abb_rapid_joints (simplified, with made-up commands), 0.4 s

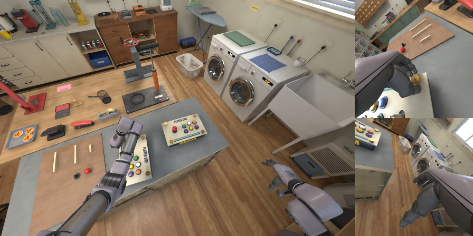R joints -30 65 126 28 -50 44, 398 -420 193, 0 0 -100, 100 0 0, 96, tips 15 -12 123, 26 105 124, 5 106 125, -16 106 122, -40 102 103. L joints 24 11 64 -19 -111 127, 442 458 74, 1 1 -100, 72 -69 0, 32, tips 15 -23 124, 23 -70 125, 5 -70 125, -11 -40 66, -27 -38 59. Torso joints 775. Base. Head 11 57. Camera 228 14 855, 53 11 -84, 20 -98 0
T_ROB_R: MoveAbsJ [-29.6,64.9,126.4,27.8,-50.3,44.3], v10, fine, tool0;
T_ROB_R: g_MoveTo 96.0;
T_ROB_R: Set_thumb [15.0,-12.1,123.1];
T_ROB_R: Set_index [25.9,105.4,124.4];
T_ROB_R: Set_middle [5.0,106.3,125.3];
T_ROB_R: Set_ring [-16.1,106.2,121.7];
T_ROB_R: Set_little [-39.7,102.0,103.2];
T_ROB_L: MoveAbsJ [23.6,10.9,63.8,-19.4,-111.2,126.5], v10, fine, tool0;
T_ROB_L: g_MoveTo 31.7;
T_ROB_L: Set_thumb [14.6,-23.4,124.0];
T_ROB_L: Set_index [22.5,-70.0,125.5];
T_ROB_L: Set_middle [5.0,-70.3,125.4];
T_ROB_L: Set_ring [-11.3,-39.8,65.5];
T_ROB_L: Set_little [-27.1,-37.8,59.0];
Set_torso [774.8];
Set_base [0.0,0.0,0.0];
Set_head [11.4,57.3];

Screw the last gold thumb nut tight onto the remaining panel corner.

T_ROB_R: MoveAbsJ [-29.6,65.0,126.4,27.9,-50.3,44.4], v10, fine, tool0;
T_ROB_L: MoveAbsJ [23.2,10.8,64.3,-19.8,-110.6,124.4], v10, fine, tool0;
T_ROB_L: g_MoveTo 22.7;
T_ROB_L: Set_thumb [14.6,-26.9,124.0];
T_ROB_L: Set_index [21.5,-64.1,125.5];
T_ROB_L: Set_middle [5.0,-65.8,125.4];
T_ROB_L: Set_ring [-11.5,-39.7,65.6];
T_ROB_L: Set_little [-27.5,-38.1,58.6];
Set_head [11.3,57.3];
